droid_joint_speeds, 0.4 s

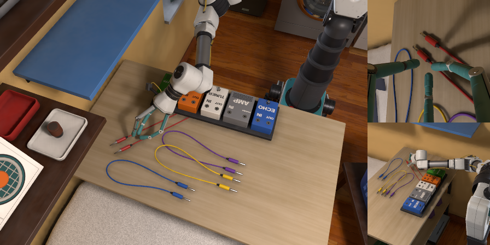R joints 42 53 -51 77 20 -58 -109, 739 -595 830, 57 -44 -70, -55 43 -72, 19, tips 0 -25 200, 10 6 200, -10 6 200. Torso joints 357. Base. Camera 1217 -200 1842, -49 -22 -84, -37 93 -2

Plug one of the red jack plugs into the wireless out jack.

[0.15, -0.18, -0.06, -0.46, 0.03, 0.22, -0.16, 0.89, 0.000, 0.000, 0.000, 0.000, 0.000, 0.000, 0.000, 0.000, 0.000, 0.000, 0.000, 0.000, 0.000]
